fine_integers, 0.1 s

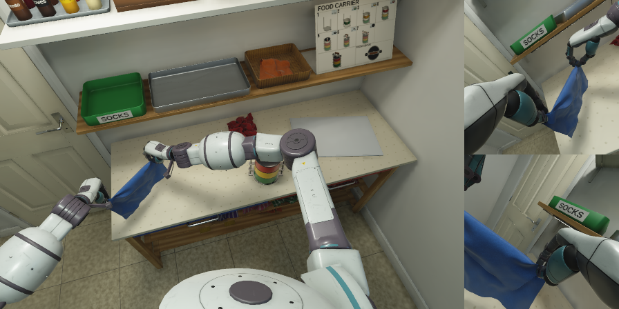R 827 207 1028, 32 29 -90, 67 60 43, 0, tips 23 51 151, 30 70 154, 6 71 153. L 649 405 1081, 13 1 -99, -99 -3 -13, 0, tips 21 -49 155, 30 -66 156, 5 -62 155. Base. Camera 49 21 2036, 56 -14 -81, -27 -96 -2
82705,20718,102752,11855,26528,5984,0,2289,5144,15112,2971,7009,15372,564,7091,15350,64872,40523,108077,-21846,21118,-1390,0,2097,-4927,15459,2989,-6566,15558,549,-6182,15504,0,0,0

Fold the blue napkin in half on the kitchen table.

85103,22715,102069,11289,26457,6780,0,2466,7044,14312,2907,5593,14816,610,6456,15057,65536,40686,107534,-22427,20388,-1337,0,2437,-8108,14202,2877,-4549,14663,659,-5236,15019,9,-16,1
